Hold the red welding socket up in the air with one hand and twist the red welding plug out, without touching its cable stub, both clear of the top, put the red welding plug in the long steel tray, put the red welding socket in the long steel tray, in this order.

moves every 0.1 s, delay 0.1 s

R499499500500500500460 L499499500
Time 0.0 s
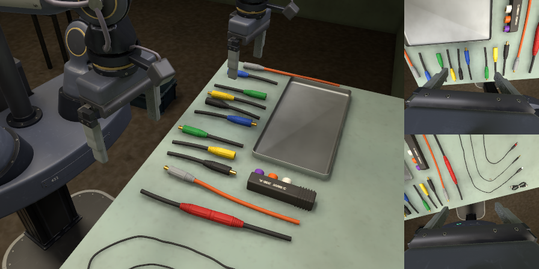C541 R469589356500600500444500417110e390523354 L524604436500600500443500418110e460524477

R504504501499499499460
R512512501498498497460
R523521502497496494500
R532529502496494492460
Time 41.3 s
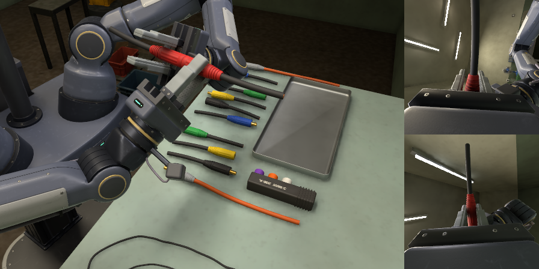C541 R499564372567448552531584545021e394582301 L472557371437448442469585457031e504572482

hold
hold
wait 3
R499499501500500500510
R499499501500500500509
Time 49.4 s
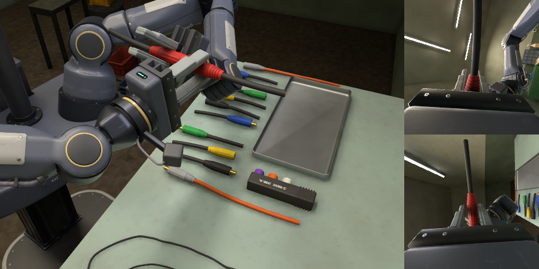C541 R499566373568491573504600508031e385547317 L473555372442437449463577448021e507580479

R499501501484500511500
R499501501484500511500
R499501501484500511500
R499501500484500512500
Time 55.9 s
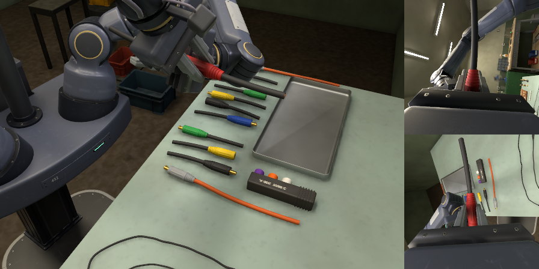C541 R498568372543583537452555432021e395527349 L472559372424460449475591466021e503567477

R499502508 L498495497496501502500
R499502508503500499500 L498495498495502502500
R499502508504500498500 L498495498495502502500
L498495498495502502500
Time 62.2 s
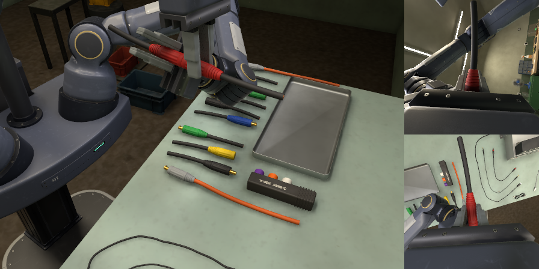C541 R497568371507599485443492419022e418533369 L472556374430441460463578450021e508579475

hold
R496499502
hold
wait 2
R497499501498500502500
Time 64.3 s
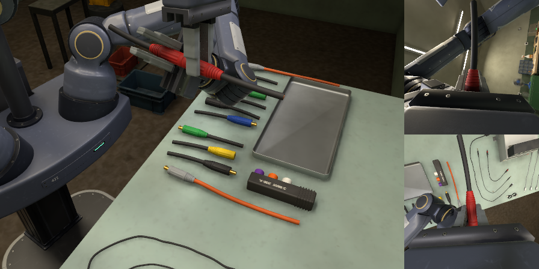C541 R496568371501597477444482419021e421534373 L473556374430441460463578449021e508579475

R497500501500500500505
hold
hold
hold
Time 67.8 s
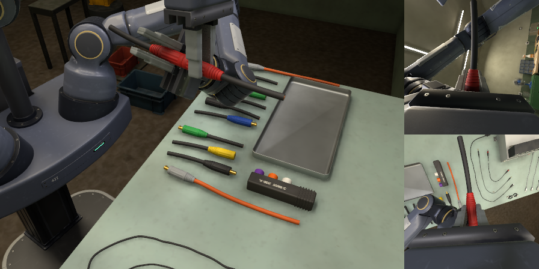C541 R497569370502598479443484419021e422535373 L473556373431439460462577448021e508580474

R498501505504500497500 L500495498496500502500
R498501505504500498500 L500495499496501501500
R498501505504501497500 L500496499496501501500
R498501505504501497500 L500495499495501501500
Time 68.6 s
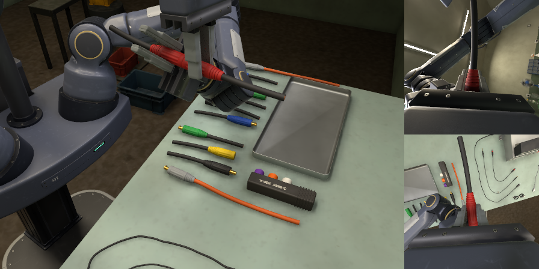C541 R497569371507599485443492418021e418533369 L473555374435434463459571443021e509584473

R498501505505500498500 L500495499495501502500
R499501505505500497500 L500496499
R498500505504500497500 L499496499496501501500
R498500506504500497500 L499496500495501501500
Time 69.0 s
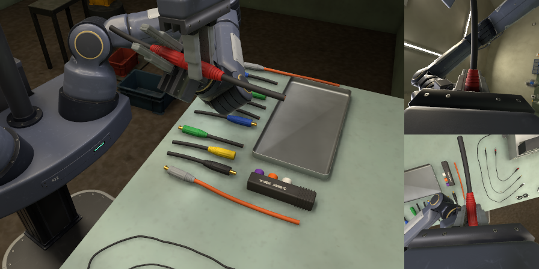C541 R497569371509599489443496418021e417532368 L474554374436431465458569441021e509586472

R499501506504500498500 L500496500495501501500
R499501505504500498500 L500496499496501501500
hold
hold
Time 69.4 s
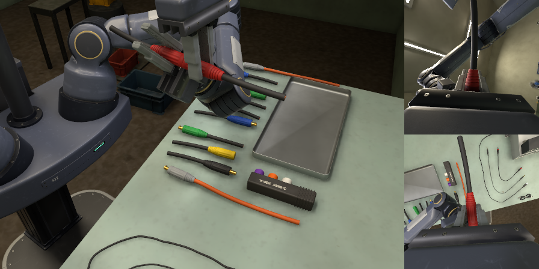C541 R497569371511599491443499418021e416531367 L474554374438429467457566439021e510587471

hold
R498501506504500498500 L499496499496501501500
R498501507505500497500 L499495499495501502500
R498501507506500496500 L500495499494501503500
R498501508507500496500 L500495499493502503500
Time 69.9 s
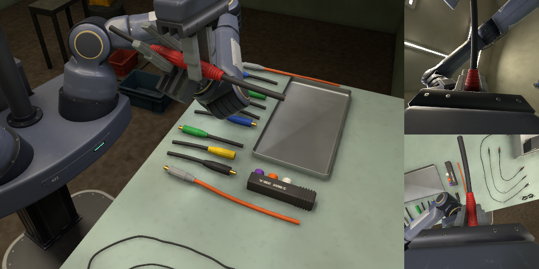C541 R497569371513599494443503418021e414530365 L474553375440427469455563437021e510589470

R499501508507500496500 L500495499493502503500
R499501509507500496500 L500495498494502502500
R498501510506500496500 L500495499494502502500
R498500510506500497500 L499495498494502501500
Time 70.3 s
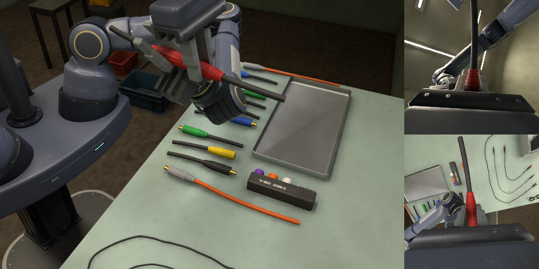C541 R498569371518598501443511419021e410529362 L475553375443422474453557433021e511593468

R498501510505500498500 L499496498494502501500
R499501510505500498500 L499496498495502501500
R498501510505500497500 L499496499495502501500
R498500510506500497500 L499496499494502501500
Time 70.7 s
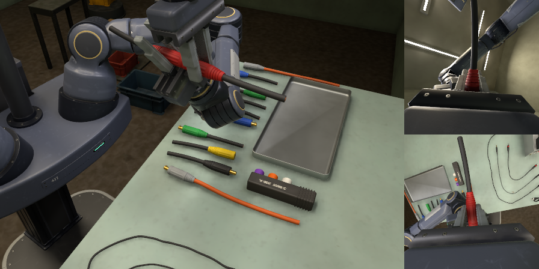C541 R498569371520598504443515419021e409529361 L475552375445420476452554431021e511594467

R498500510506500497500 L499496498494502502500
R499501509506500497500 L500496498495502502500
R499501510 L500496499495502502500e501512488
R499500510505500497500e496500494 L500496499494502501500e501511486
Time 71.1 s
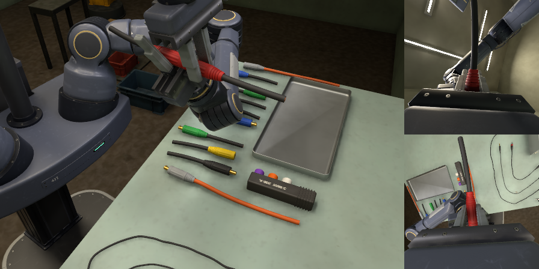C541 R498569371523597508444520420021e407527359 L475552376447418479450550429021e511597466

R499500510506500497500 L499497499494502501500
R498501509506500497500 L499497498495502502500
R499499510506500497500 L499496499494502502500
L499497499
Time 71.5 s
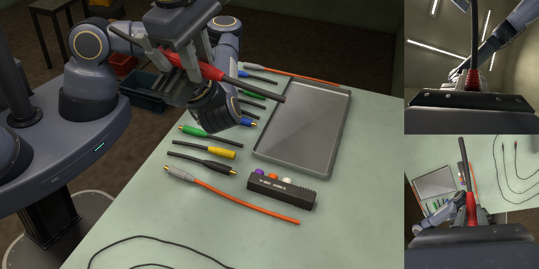C541 R498569371526596511444524421021e406528357 L476551376449416482449546427021e511599464

R499500510504500498500 L499497498496502500500
hold
hold
hold
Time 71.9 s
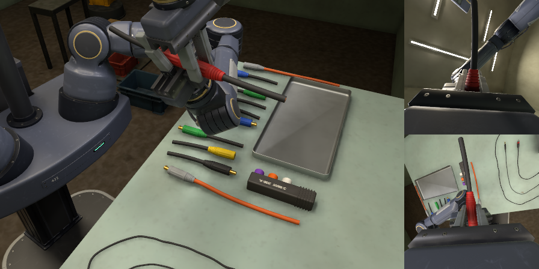C541 R498569371527595513444526421021e405528357 L476551377450415484449544426021e511600464

R498500507501500501500 L498498498498502499500
R498499505499500502500 L498499499500502498500
R498499503497500504500 L497501500503502496500
R497499502495500505500 L496502500506502494500
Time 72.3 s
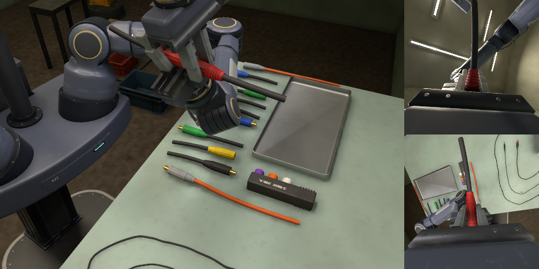C541 R498569371525596510444523420021e407528358 L476552377449416482449546428021e511599465

R497499500494500505500 L496502499506501493500
R497499499494500505500 L496501498506501494500
R498500499495500504500 L497501498505500495500
R498500500496500503510 L497500499504500496500
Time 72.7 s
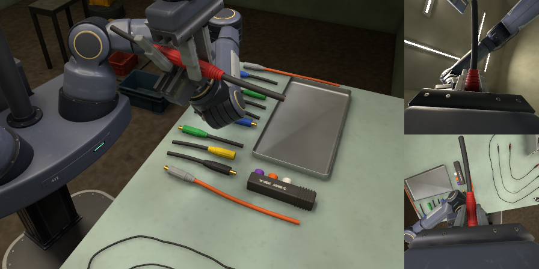C541 R498568371519598504443514419021e410529361 L475553376443421477451555432021e511594468

R498500500497500502505
hold
hold
R498499500499500501500
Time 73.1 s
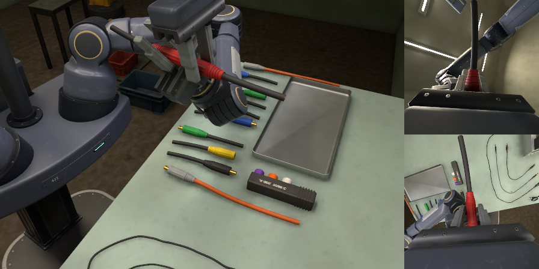C541 R497569371518598501443511419029e411530362 L475553376442423475452557433021e511593468

R498499500497500503500 L498500500
R498499499493500505500
R498500499489500507500
R498500499487500509500
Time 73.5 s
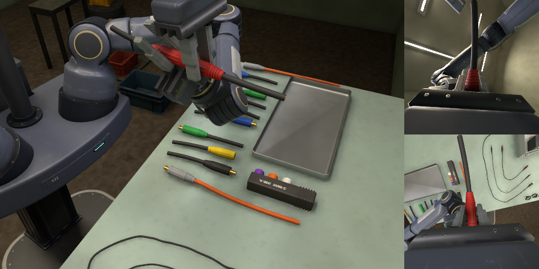C541 R497569371511599492443500418026e416531366 L475553376442423475452557433021e511593468

R498499499486500510500
R498499498486500510500
R497499499488500508500
R497500499490500507500
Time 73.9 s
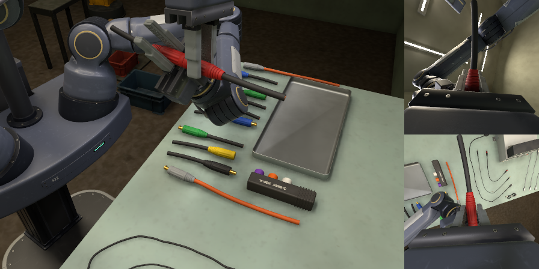C541 R497568370498596473444477420026e425537375 L475553376442423476452557433021e511593468

R497500498491500506500e513510527
R498501498493500506500e510510534
R497500500495500504500e508509534
R497499500497500502500e506509530
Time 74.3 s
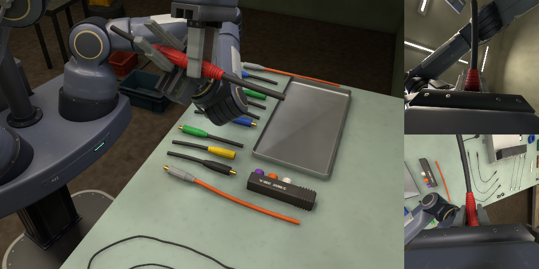C541 R497569370490593464447464423026e428541387 L475553376442423476452557433021e511593468

R498497499497500500500e504508522 L498499499
R498497499497500500500
R498499499498500500500
R498500499499500500500
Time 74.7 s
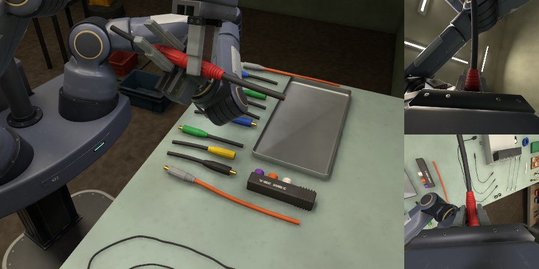C541 R497568370489591460447461425026e429542394 L475553376442423475452557433021e511593468

hold
hold
R498499499500500500474
hold
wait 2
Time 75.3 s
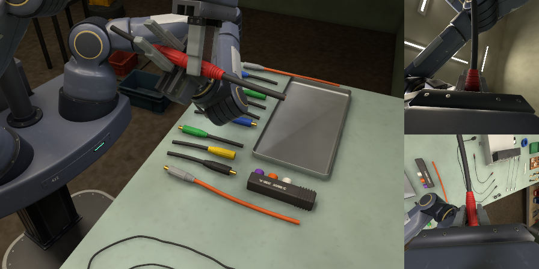C541 R497568370489591460448461425021e429542394 L475553376442423476452557433021e511593468

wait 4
R498499500500500500510
R498499500500500500504
hold
hold
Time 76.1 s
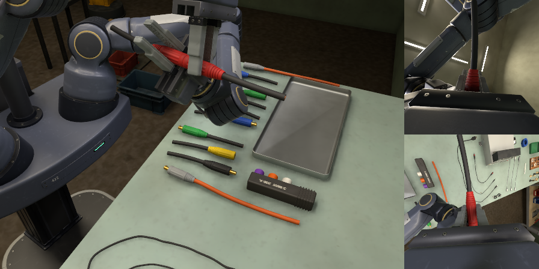C541 R497568370489591460448461425031e429543394 L475553376442423475452557433021e511593468

hold
hold
R497500499499500500500
R497500499497500501500e502503507
Re503504506
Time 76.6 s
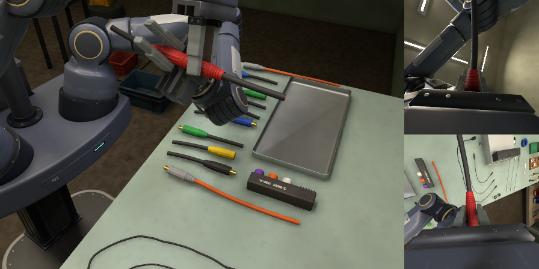C541 R496568370489591459448460425025e429543395 L475553376442423475452557433021e511593468

hold
hold
R498500499
R499500499500500500475
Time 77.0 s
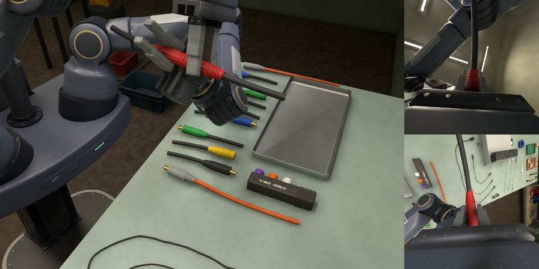C541 R496568370488590458448458426025e429543396 L475553376442423475452557433021e511593468

hold
hold
hold
hold
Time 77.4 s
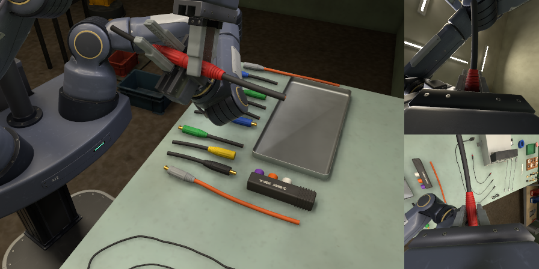C541 R497569370488590458448458426021e430543395 L475553376442423476452557433021e511593468

R498499499
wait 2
R498500500501500499500 L498498499
R498501501 L499497498
R498503503502500498500 L499495498
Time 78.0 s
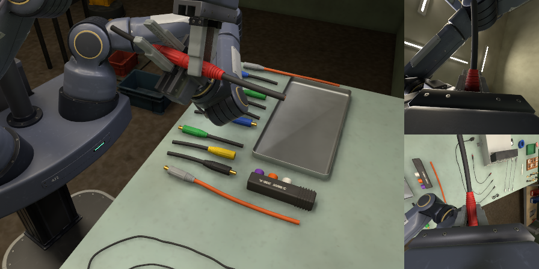C541 R496568370488590458448458425021e429543395 L475553376441423475452558434021e511592468

R499504505504500497500 L499494497499500500500
R499505506505500496500 L499493497498500500500
R499506507505501496500 L500493496497500500500
R499507508505501496500 L499492497
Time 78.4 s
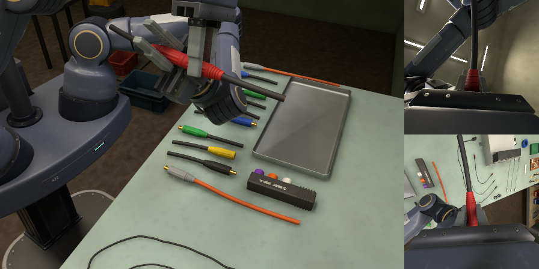C541 R496569370491592461448462424021e428541395 L475553375443422474452557434021e511593468

R499506508505501496500 L499492497496501500500
R499506508506501495500 L499492497
R499506508506501495500
R499505509506501495500 L499492497496501499500
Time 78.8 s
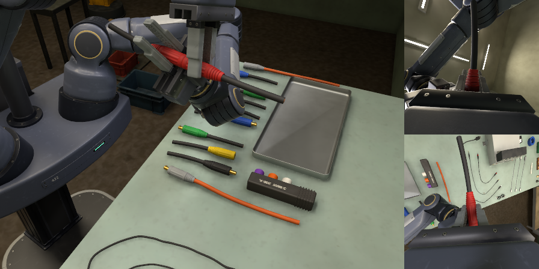C541 R497569370494594466446468422021e425538394 L475552375444421474452556433021e511593468

R499505509506501496500
R499506509507501496500 L499493497495502499500
R499506509507501495500
R499505509507501496500 L498493497495502499500
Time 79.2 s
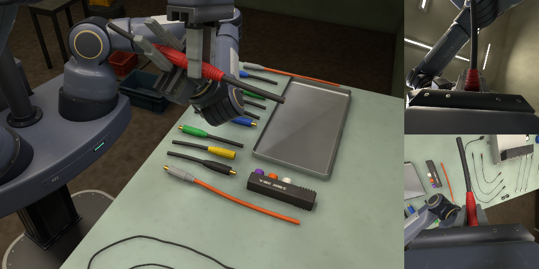C541 R497569370498596471445475420021e422536393 L475552375445420475451555432021e511594468

R499504510507501496500
R499505509506501496500
R499504509506500497500 L498494497
R499504510506500497500 L498494498495502499500
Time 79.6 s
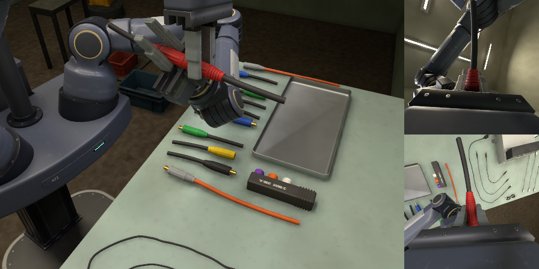C541 R497569370502597476444481419022e420534391 L475552375446420476451554431021e511595468

R499504509506501497500e495497502
R499504509506501497500
R499504510505501497500 L498494497496502499500
hold
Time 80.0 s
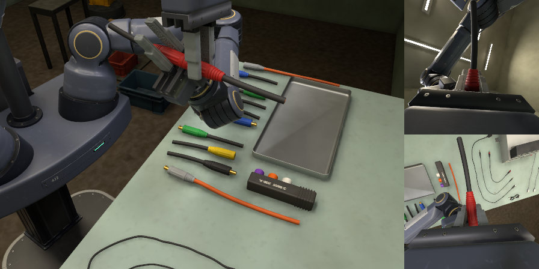C541 R497569370505598481444487418021e419533391 L476552376446419477451553431021e511595467

L498494497496502499500
R499504509503501498500
hold
hold
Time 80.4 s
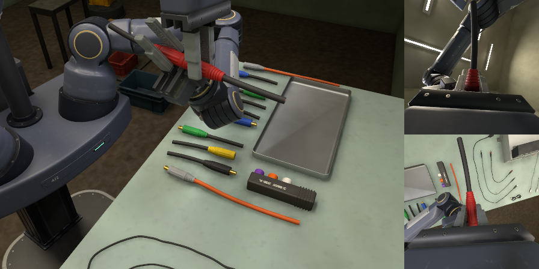C541 R497569370506598481444488418021e418533391 L475552376446419477451552430021e511595467

R499503508502501499500 L498496499
R499501506502501500500 L498498500
R498500503501501500500 L498499502
R498499500 L497500502498502498521
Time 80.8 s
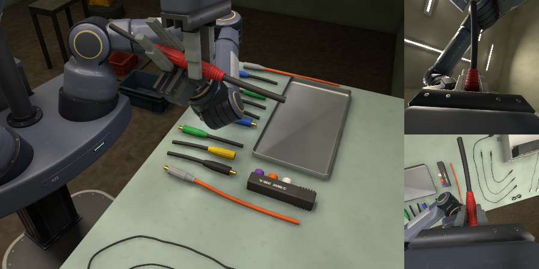C541 R497569371506598482443488419021e419533391 L476552376446419479450551430021e511596467

hold
R498499500500500500500
R498499500
hold
hold
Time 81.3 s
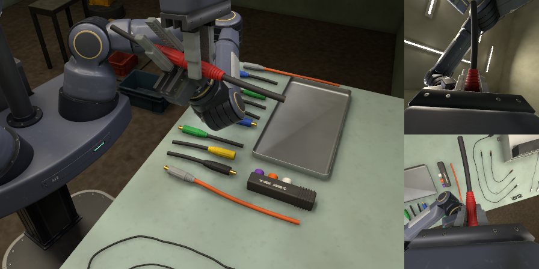C541 R497569371506598482443488419021e418533391 L475552377445419480450551430021e511596466

L498499500
L498499500500500500500
R498500500501500500500 L498500500501500499500
R498501500504501496500 L499506499504501496500
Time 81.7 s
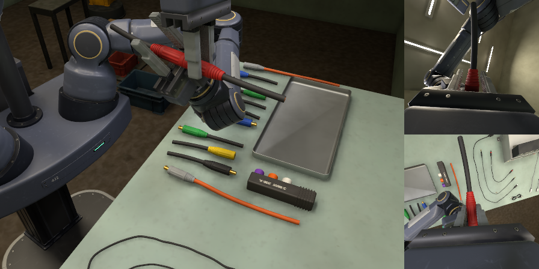C541 R497569371505598482443488419021e419533391 L475552377445419480450551430042e511595467

R498502499508502492500 L501514498507501492500
R497502499511502489500 L506523500510502489500
R498502498512502487500 L512529503513502487500
R498502498513502486500 L520532507514502486500e497487515
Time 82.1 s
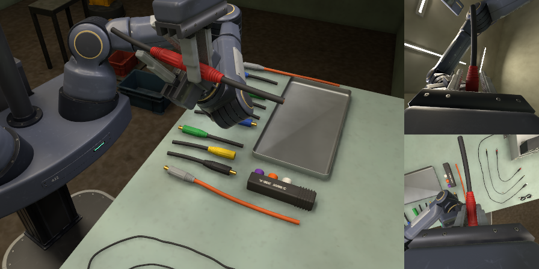C541 R497570371517598494441505419021e409527387 L478560377435429472456564438042e510590471

R497502499514502486500 L523530510513503486500
R498502499514502487500 L524525511513503487500
R498501499513502487500 L523519511513502487500
R497501498513502487500 L520512509513502486500
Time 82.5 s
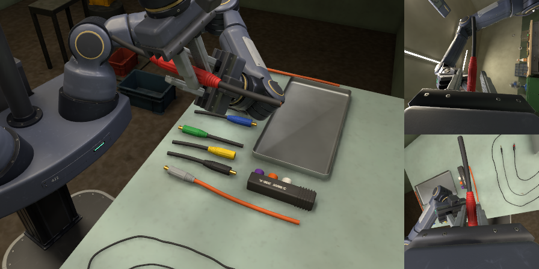C541 R497572370536593512442532425021e398521380 L488572381422450462468583454042e508584476

R497500498514502487500 L513505506510501486500
R497500498514503487500 L506501502490494483500
R497500498513503486500 L501500500467486480500e503514503
R498500498513502486500 L499500500456483479500
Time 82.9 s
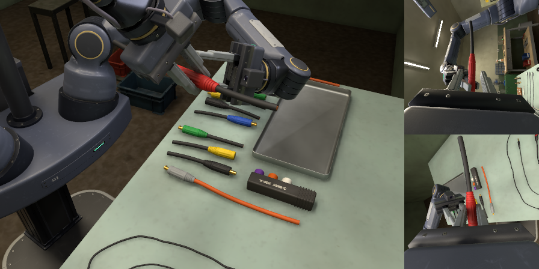C541 R496573369554580528448557436021e388519371 L494574383415468459491587451042e508581476

R498500497513502487500 L499499501454483479500
R497500497513502487500 L499499500455483478500e504524502
R496500497514502486500 L498499500455482478500
R496499497514502486500 L498499500454482478500
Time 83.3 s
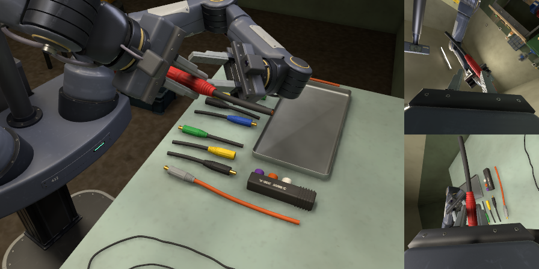C541 R496573368569561540460577451021e381519363 L494574383415468459530534411042e509591478

R497499497514502487500 L499499500455483479500
R497499498514502487500 L499500500454483478500e502528498
R497499497513502487500e501502491 L499500500455483479500
R496499497513503486500 L499499501454482478500
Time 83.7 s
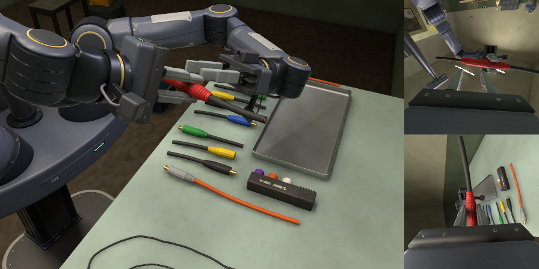C541 R495573367579538548475592469021e379520358 L494575383415468458552462423042e510602478

R496499496514503486500 L499499500454482478500e500527493
R496499496514502486500 L498500500454483478500
R496498495514502486500 L498500500454483478500
R496498496513502486500 L498499500455483479500e497527491
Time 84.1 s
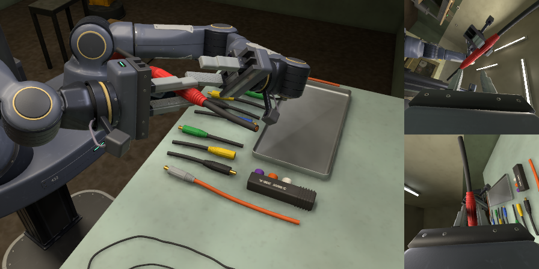C541 R494573366586511550493599489021e383521354 L494574383415467459543412481042e509613476

R496498495513503487500 L498499500459483480500
R496499495512502488500 L497499499476486489500
R496499497509502490500 L494500499495489499500
R497499498506501494500 L491501498504488505500
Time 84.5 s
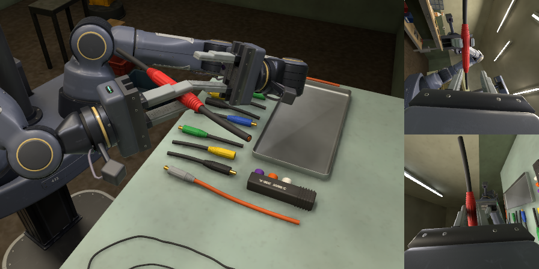C541 R493573363588487546511599507021e390524351 L493574383417466455521407532042e508620477

L489502498507486508500
L489502498508485509500e488512533
L490502497508484509500
L490502497508484509500
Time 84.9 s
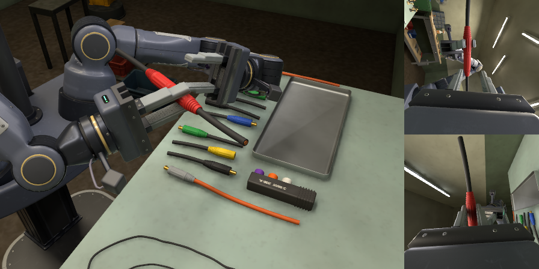C541 R493573363587482545515598511021e391525350 L489575382433463436525407527042e503624490

L490503498508485508500
L491503499507487507500
L494502499505490505500
L496500499503494503500
